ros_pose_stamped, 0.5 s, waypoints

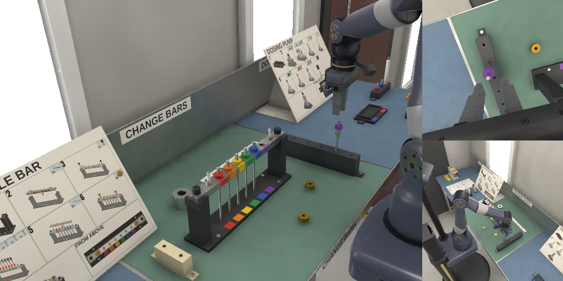R 363 -205 203, 1 0 -100, -1 100 0, 27. Base. Camera -71 863 712, 58 -67 -47, -77 -63 -6
pose: {position: {x: 0.3631, y: -0.2053, z: 0.2030}, orientation: {x: -0.004, y: 1.000, z: 0.002, w: 0.004}}
gripper: {position: 0.0268}
base: {forward: 0.0000, left: 0.0000, turn_left: 0.000}

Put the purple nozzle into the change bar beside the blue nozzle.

pose: {position: {x: 0.3608, y: -0.2132, z: 0.1889}, orientation: {x: -0.003, y: 1.000, z: -0.002, w: 0.003}}
